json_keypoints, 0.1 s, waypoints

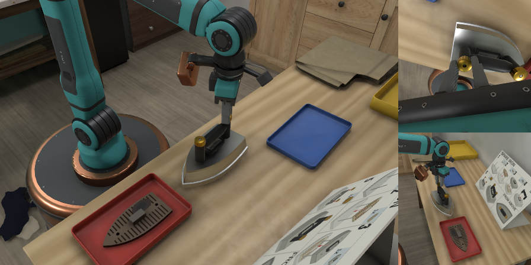R 579 123 121, 0 0 -100, 54 -84 0, 24. Camera 1005 -390 668, -53 51 -68, 70 71 -1
{"arm": {"points": [579.2, 122.7, 240.8, 567.1, 141.4, 120.8, 591.0, 104.0, 120.8]}}

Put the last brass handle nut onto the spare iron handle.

{"arm": {"points": [578.5, 122.7, 239.9, 566.4, 147.6, 119.9, 590.4, 97.7, 119.9]}}
